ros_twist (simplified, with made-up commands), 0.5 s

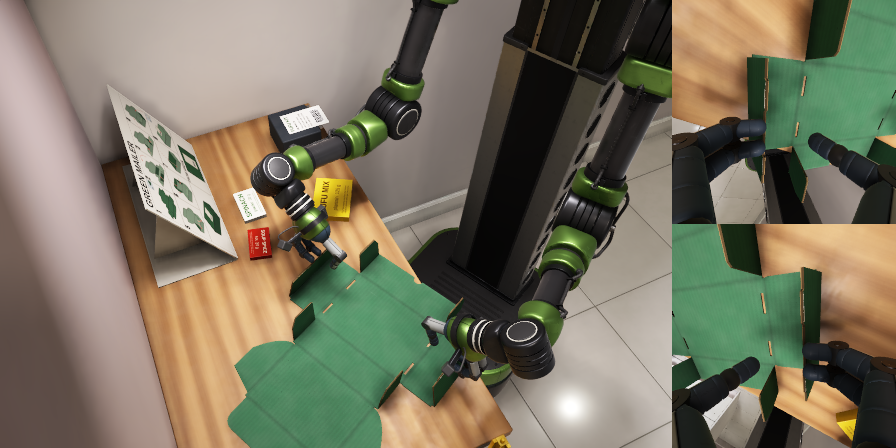R 528 -155 77, -1 28 -96, 1 -96 -28, 41, tips 0 -32 129, 12 25 129, -12 25 129. L 535 171 76, 0 -28 -96, 1 -96 28, 40, tips 0 32 129, 12 -25 129, -12 -25 129. Base. Camera 1060 364 1158, -46 -41 -79, -66 75 -1

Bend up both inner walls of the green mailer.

right_twist: {linear: {x: 0.001, y: -0.005, z: -0.001}, angular: {x: -0.06, y: 0.01, z: -0.01}}
right_gripper: {position: 0.048}
right_thumb: {thumb_x: 0.000, thumb_y: 0.000, thumb_z: 0.000}
right_index: {index_x: 0.000, index_y: 0.009, index_z: 0.000}
right_middle: {middle_x: 0.000, middle_y: 0.010, middle_z: 0.000}
left_twist: {linear: {x: -0.001, y: 0.004, z: 0.000}, angular: {x: 0.08, y: 0.00, z: 0.00}}
left_gripper: {position: 0.048}
left_thumb: {thumb_x: 0.000, thumb_y: 0.000, thumb_z: 0.000}
left_index: {index_x: 0.000, index_y: -0.011, index_z: 0.003}
left_middle: {middle_x: 0.000, middle_y: -0.011, middle_z: 0.003}
cmd_vel: {linear: {x: 0.000, y: 0.000}, angular: {z: 0.000}}
